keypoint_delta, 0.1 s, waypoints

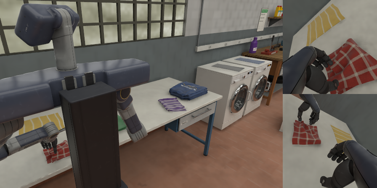R -311 678 1082, -17 98 -1, -98 -17 -6, 51, tips 15 14 124, 21 80 125, 4 80 125, -12 81 122, -27 82 109. L -516 751 915, -3 100 4, 62 5 -79, 41, tips 15 -20 124, 21 -75 125, 4 -77 125, -12 -76 121, -28 -78 110. Base. Camera 1611, 0 40 92, 100 0 0

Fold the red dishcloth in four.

R499500500506500500497499499t500500500i500500500m500499500r500500500l500500500 L499497501502501495498501503t500502500i500500500m500502500r500500500l500500500 B500501500
